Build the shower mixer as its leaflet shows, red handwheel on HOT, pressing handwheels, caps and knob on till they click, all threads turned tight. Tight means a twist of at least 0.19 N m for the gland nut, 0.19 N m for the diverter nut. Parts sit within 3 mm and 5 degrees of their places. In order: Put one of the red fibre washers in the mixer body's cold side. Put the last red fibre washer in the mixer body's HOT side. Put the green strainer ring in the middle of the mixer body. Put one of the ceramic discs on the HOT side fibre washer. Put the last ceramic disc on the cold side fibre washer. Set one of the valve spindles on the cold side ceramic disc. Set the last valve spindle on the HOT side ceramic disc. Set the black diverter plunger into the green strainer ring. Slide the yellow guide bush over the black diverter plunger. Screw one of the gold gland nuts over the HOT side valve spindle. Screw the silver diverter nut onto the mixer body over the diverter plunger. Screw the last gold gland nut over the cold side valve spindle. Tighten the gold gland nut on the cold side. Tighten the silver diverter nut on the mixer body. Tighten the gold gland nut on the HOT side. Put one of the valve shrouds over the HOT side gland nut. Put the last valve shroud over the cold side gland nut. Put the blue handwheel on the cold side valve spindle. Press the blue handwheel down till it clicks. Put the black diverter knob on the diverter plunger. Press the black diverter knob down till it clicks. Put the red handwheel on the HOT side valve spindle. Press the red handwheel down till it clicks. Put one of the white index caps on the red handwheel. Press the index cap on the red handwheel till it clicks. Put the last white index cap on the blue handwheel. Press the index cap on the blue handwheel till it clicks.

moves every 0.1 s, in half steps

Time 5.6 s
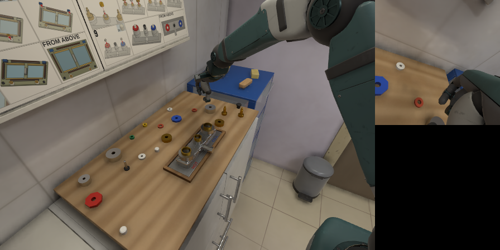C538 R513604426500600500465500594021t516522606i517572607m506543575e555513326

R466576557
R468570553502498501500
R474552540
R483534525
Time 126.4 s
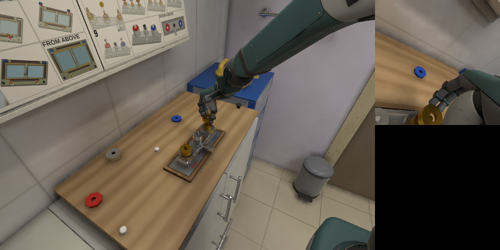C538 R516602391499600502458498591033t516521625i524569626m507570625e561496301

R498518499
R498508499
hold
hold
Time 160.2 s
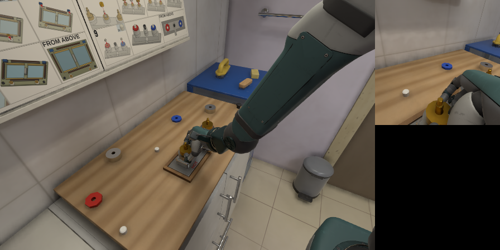C538 R496612358442581499499500600021t514523606i517573609m506545563e556495295

R503502502
hold
Rt506519493i502478489
Rt501506498i499492497
Rt499499500i499501500
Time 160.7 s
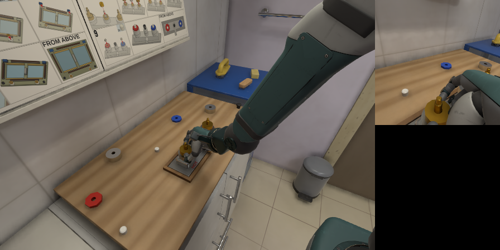C538 R496612358442581500499500600021t516523606i519573609m506545563e556495295

Rt498497500i499503500
Rt499495501i500505500
Rt499493501i498505499m500499505
Rt500495501m500498507
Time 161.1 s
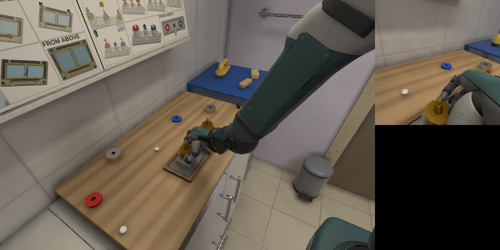C538 R496612358442581500499500600028t514518607i518577609m506544563e556495295

Rt501498500i498501499m500498508
Rm500500506
R498502499499494490500m500501506
R498502499500486481500i500499500m499502506
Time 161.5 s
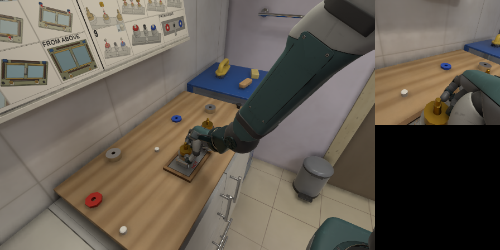C538 R496612358444583499498500600030t515516607i516579608m507543571e557495295

R497502501502482478500m499501505
R496502500502480478500m499501506
R496502500502480478500
R497502498504478477500m500501504
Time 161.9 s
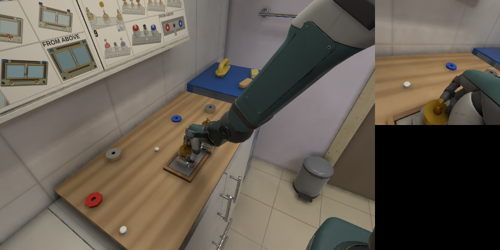C538 R497612358458590494485500599029t516516607i516578608m506543575e557494294

R497502498504476477500
R496500500504474477500
R496500500506474478500m501501501
R497500498508472479500
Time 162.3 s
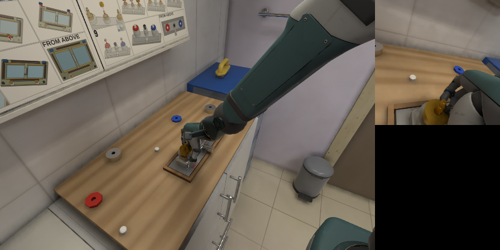C538 R497613358474596491468500595030t516516607i516578608m506544577e557494293

R497500498508470479500m500500498
R496500500509470480500m500499497
R496498500511470481500
R498498499511470481500
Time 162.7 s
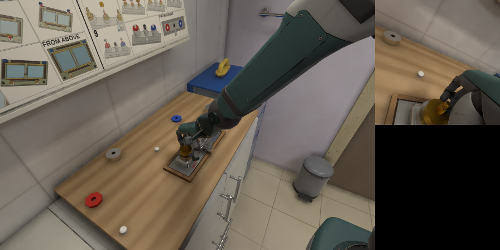C538 R497613358490599495449500586030t516516607i516578608m506544575e557494294

R498498499507480488500
hold
hold
Rt501504500i501495500
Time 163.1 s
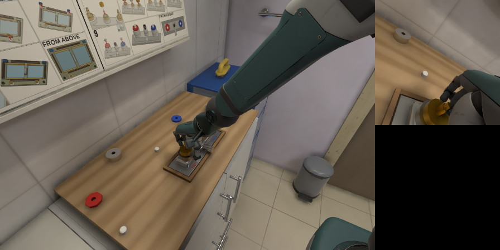C538 R497613358496600497441500581029t516516607i516578608m506543574e557494293

Rt501505500
Ri501495500
Rt501504500i501495500
Ri499500500
Rt500502499i500495498
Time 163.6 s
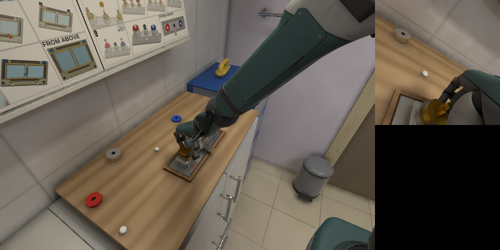C538 R497613358496600497442500581022t517521607i517573608m506543574e557494293

Rt500512496i502486494m500500497
Rt502521492i505477489
R500500500499502502500t502522492i504478489m500500497
R500500500496512507500t502523491m500500497
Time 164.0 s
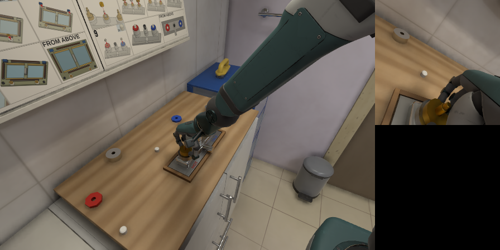C538 R497613358495600496443500582021t517522607i517571607m506544571e557494293

R499500497492524514500t501524490i502477487m500500497
R501502498489530519500t503524490i505477488m500500497
R501502498491530520500m500500497
R498502499492528521500
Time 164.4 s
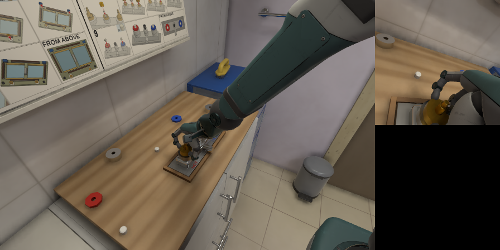C538 R497613358481598491460500592017t512524606i533567607m506544567e557494293

R500502500494528522500t507523491m500500497
R499500502493528524500
R501502503493528524500t512522492i489481488m500500497
R501502503496526523500i489480487m500501498
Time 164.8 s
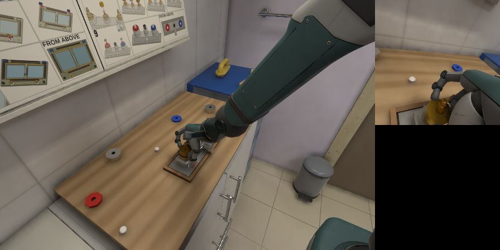C538 R496612357465593492478500597016t508526606i530569608m506544564e557494293

R502504504497524524500t515521491i490479486m500501498
R506508506496524523500t511520491i494479486
R513508505494524522500
R518508501496522523500
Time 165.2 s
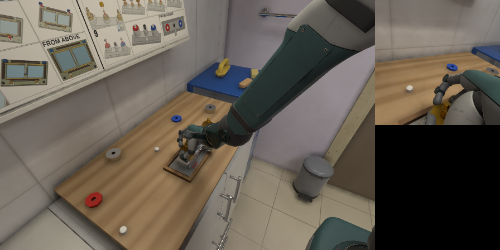C538 R494612358451587495490500599011t524529606i526563606m506545562e556494294

R515506502498520522500t497523488i496480488
R513504501499514513500
Rt497525487i495480487
Ri500481485
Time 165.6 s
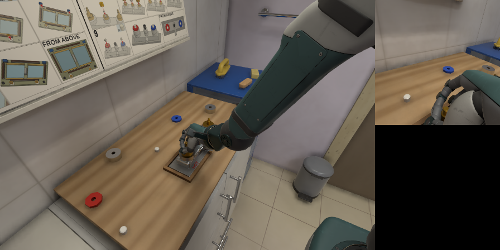C538 R494611360442581500498498600000t522545600i521557607m506545562e556495295

Rt498512494i502481486
Rt499509496
R517512482i503480485
R517512482t498503500i502486489m500500502
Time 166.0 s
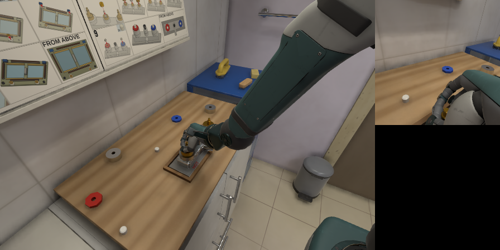C538 R494611360442581500499499600000t522546601i520557608m506545562e556495295

Rt497488504i499502496m500499507
R517512480497502501500t496475506i497517500m500497508
Rt495472506i496521500m500499509
R513508487t494471505i496520499m500500507
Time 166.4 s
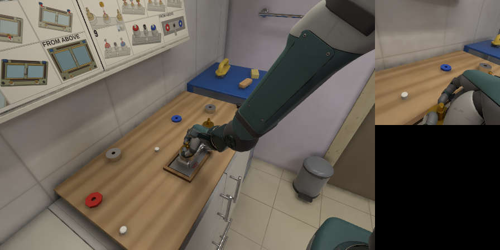C538 R496611359442581500499500600009t524532604i517571608m506542570e557495295

R504510493498500499500t489475502i498511499m500501504
Rt488479500i499502500
R498510499t491490499i500498501
R498506499501494494500t500503499
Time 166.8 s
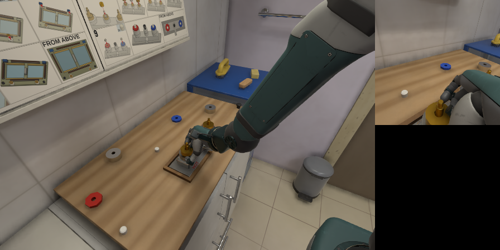C538 R496612358442581500499500600039t512508608i516580608m506543573e557495295

R498506499500488484500t504507499i500498500
R497506501501484479500t504506499m500500502
R497504501502482478500
R497502501503480476500m499501503
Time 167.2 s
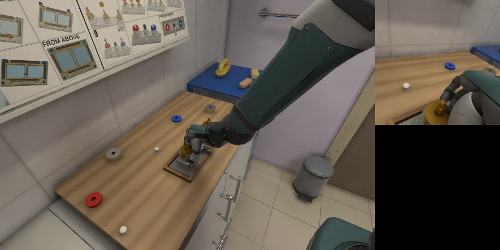C538 R497612358455589495488500599030t516515607i516578608m506543573e557494294

R496502500503478476500
R496502500504476477500
R497500498506476478500m500500501
R497500498506474478500
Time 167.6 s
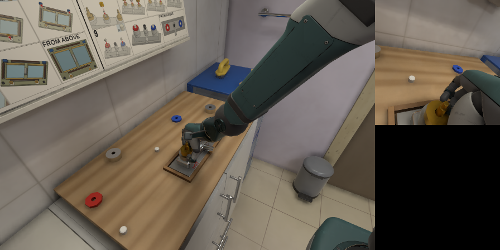C538 R497613358471595491471500596030t516515607i516578608m506544576e557494293

R496500500508474479500m501500499
R497500501508472479500
R497498501509470480500
R497498501509470480500
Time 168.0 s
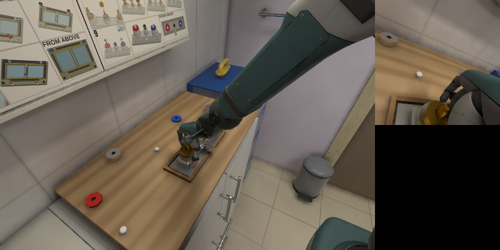C538 R497613358488599494452500588031t516515607i516578608m506544575e557494293

R498500499511470481500
R498500499508478486500
hold
R498500499
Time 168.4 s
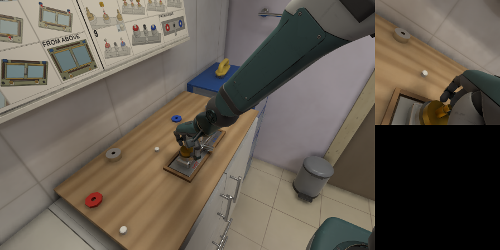C538 R498613358496600497442500581031t516515607i516578608m507544575e557494293

Rt500502499i500496500
Rt501505499i501495500
Ri501495500
Rt501505500i501495500
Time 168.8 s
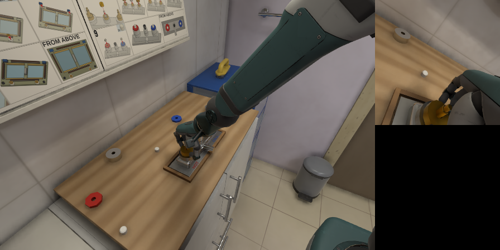C538 R498613358496600497442500581025t517519606i517573608m507544574e557494293

Rt500499500i501495500
Ri500495500
Rt500507498i501493497m500499499
Rt501518495i502485493m500500497
Rt502527491i504478488
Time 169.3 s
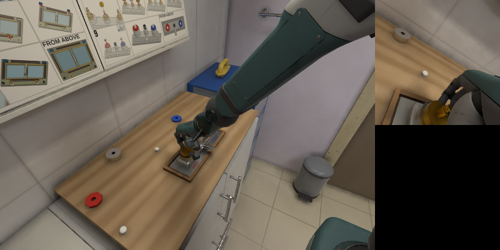C538 R497613358496600497442500581023t516519606i517569608m507544574e557494293

R500500500496510507500t502524492i504480489m500500497
R500500500492522514500t502526490i503477487m500500497
R498502499491528520500m500500497
R500502500491530520500m500500497
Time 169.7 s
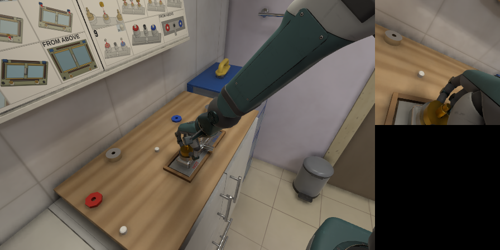C538 R497613358488599493452500588021t514521607i520570608m507544570e557494293

R500502500492530521500t506525490m500500497
R500502500492530521500
R502502501493528524500t509525490m500500497
R502502501494528522500
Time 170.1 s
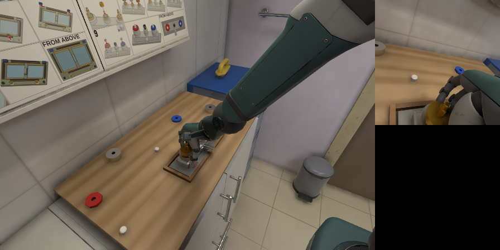C538 R497612357471595491471500596020t510522606i521570608m507544566e557494293

R503504502494526522500i501476485m500500497
R503504502496526523500
R505504503497524524500t512524490m500501498
R505504503497522524500
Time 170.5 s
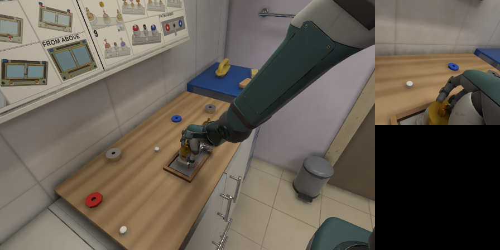C538 R496612357457590493485500599020t511522606i521570609m507544564e557494294

R508502502498522522500
R509502501498520522500
R509502501498514515500
R507502500498508508500
